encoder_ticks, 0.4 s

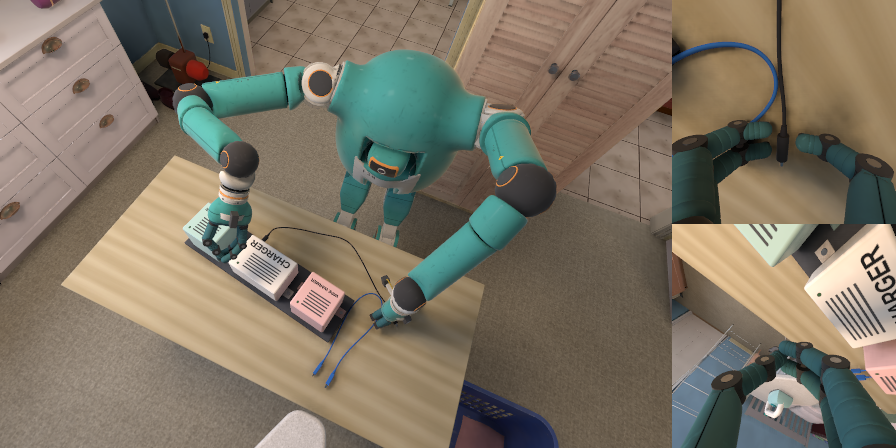R joints 72 79 -31 119 -115 90 108, 549 -306 1027, 57 -8 -81, -44 81 -39, 0, tips 0 -6 144, 12 3 146, -12 3 146. L joints 137 32 -146 91 -37 40 170, 509 130 831, -4 5 -100, -64 77 6, 22, tips 0 20 129, 12 -19 130, -12 -19 130. Torso joints 435. Base. Camera 774 -21 1752, -47 -8 -88, -29 95 7
2862,2948,1692,3404,743,3067,3282,0,0,-6,144,12,3,146,-12,3,146,3606,2411,388,3081,1630,2502,3987,22,0,20,129,12,-19,130,-12,-19,130,435,0,0,2048

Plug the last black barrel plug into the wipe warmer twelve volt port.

2862,2948,1692,3404,743,3067,3282,0,0,-4,144,12,2,145,-12,2,146,3601,2409,388,3079,1628,2499,3983,18,0,16,130,12,-16,131,-12,-16,131,435,0,0,2048
